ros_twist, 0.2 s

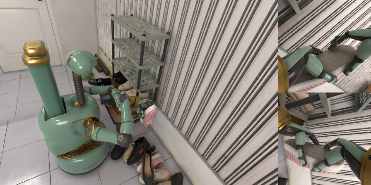R 400 -215 502, 38 -45 -81, 89 42 18, 74, tips 13 2 106, 18 84 106, 3 94 103. L 413 -211 462, 16 -96 21, -98 -19 -10, 73, tips 12 4 104, 18 -84 106, 3 -80 106. Camera -5 -727 1150, 42 66 -62, 88 -47 9

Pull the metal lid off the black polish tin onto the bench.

right_twist: {linear: {x: 0.000, y: 0.000, z: 0.000}, angular: {x: 0.00, y: 0.00, z: 0.00}}
right_gripper: {position: 0.081}
right_thumb: {thumb_x: -0.002, thumb_y: -0.035, thumb_z: -0.011}
right_index: {index_x: 0.001, index_y: 0.032, index_z: -0.016}
right_middle: {middle_x: 0.004, middle_y: 0.023, middle_z: -0.016}
left_twist: {linear: {x: 0.002, y: 0.002, z: 0.002}, angular: {x: 0.00, y: 0.00, z: 0.00}}
left_gripper: {position: 0.058}
left_thumb: {thumb_x: 0.000, thumb_y: 0.000, thumb_z: 0.000}
left_index: {index_x: 0.000, index_y: 0.000, index_z: 0.000}
left_middle: {middle_x: 0.000, middle_y: 0.000, middle_z: 0.000}
